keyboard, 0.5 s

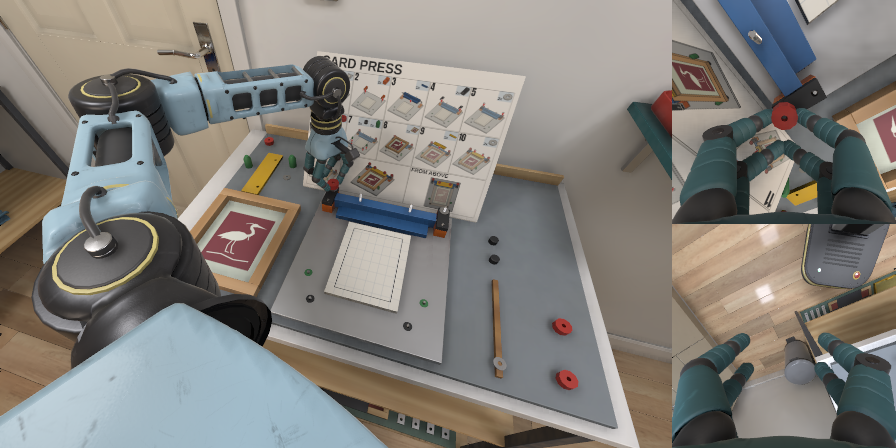R 429 383 -120, 0 100 0, -77 0 64, 70, tips 19 -43 131, 19 43 131, -19 43 131, -19 -43 131. L -19 462 523, 0 100 1, -78 0 -62, 18, tips 20 17 130, 19 -17 130, -19 -5 127, -19 4 127. Base. Head 47 50. Camera 536, 0 77 64, 100 0 0

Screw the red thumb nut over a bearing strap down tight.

R> x1 L> d1 r1 x15 thumb 0 12 9 index 1 -15 16 middle 0 -11 12 ring 0 11 13
